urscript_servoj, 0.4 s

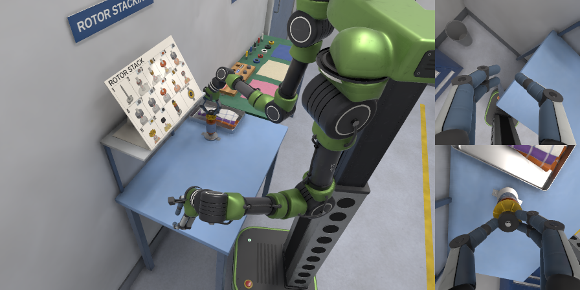R joints 42 1 96 31 -72 128, 441 -474 185, -1 1 -100, -99 -13 0, 26, tips 0 -22 144, 12 21 146, -12 21 146. L joints 23 -13 125 50 -90 82, 464 262 302, 47 0 -88, 23 -97 12, 24, tips 0 21 146, 12 -20 147, -12 -20 146. Torso joints 833. Base. Camera 303 767 1153, 6 -71 -70, -99 -10 2
servoj([0.7376, 0.0258, 1.6788, 0.5433, -1.2618, 2.2293]) # right
rq_move(203) # right
set_thumb([0.000, -0.022, 0.144]) # right
set_index([0.012, 0.021, 0.146]) # right
set_middle([-0.012, 0.021, 0.146]) # right
servoj([0.3946, -0.2311, 2.1770, 0.8730, -1.5754, 1.4392]) # left
rq_move(206) # left
set_thumb([0.000, 0.021, 0.146]) # left
set_index([0.012, -0.020, 0.147]) # left
set_middle([-0.012, -0.020, 0.146]) # left
set_torso([0.833])
set_base([0.000, 0.000, 0.0000])

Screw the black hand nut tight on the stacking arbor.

servoj([0.7253, 0.0113, 1.6958, 0.4996, -1.2153, 2.3087]) # right
rq_move(234) # right
set_thumb([0.000, 0.002, 0.134]) # right
set_index([0.012, 0.001, 0.139]) # right
set_middle([-0.012, 0.002, 0.139]) # right
set_middle([-0.012, -0.019, 0.146]) # left
set_base([0.000, 0.000, 0.0001])
